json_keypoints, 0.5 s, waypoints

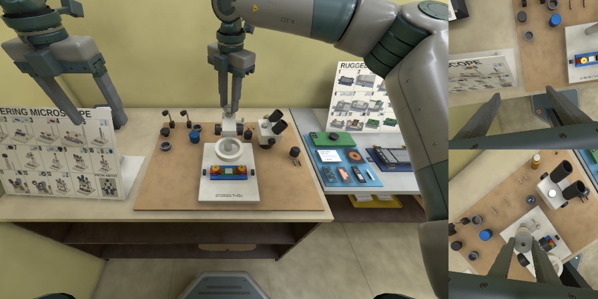R 612 -14 239, 0 0 -100, -71 -71 0, 36. L 467 297 300, 0 0 -100, -1 -100 0, 97. Base. Head 0 48. Camera 134 2 561, 67 0 -74, 0 -100 0
{"right": {"points": [611.7, -13.9, 359.5, 631.7, 5.7, 239.4, 592.0, -34.0, 239.5]}, "left": {"points": [467.5, 297.5, 419.7, 466.8, 239.0, 299.8, 467.5, 355.7, 299.6]}, "base": [0.0, 0.0, 0.000], "head": [0.001, 0.835]}

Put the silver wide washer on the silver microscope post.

{"right": {"points": [612.2, -13.8, 345.2, 629.6, 3.3, 225.2, 595.0, -31.3, 225.2]}, "left": {"points": [467.7, 297.5, 419.6, 467.0, 239.0, 299.7, 467.7, 355.7, 299.5]}, "base": [0.1, -0.1, 0.000], "head": [-0.002, 0.834]}
